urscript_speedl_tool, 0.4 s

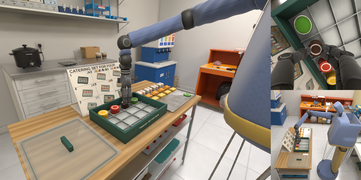R -56 402 826, 0 100 0, 32 0 -95, 33, tips 0 -26 176, 15 29 178, -15 29 179. Base. Camera 471, 1 37 93, 100 -3 0

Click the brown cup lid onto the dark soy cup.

speedl(in_tool([0.001, 0.004, -0.013, 0.00, 0.00, 0.00]), a=5)
rq_move(225)
set_thumb([0.000, 0.000, 0.000])
set_index([0.000, 0.000, 0.000])
set_middle([0.000, 0.000, 0.000])
set_base([0.000, 0.000, 0.000])
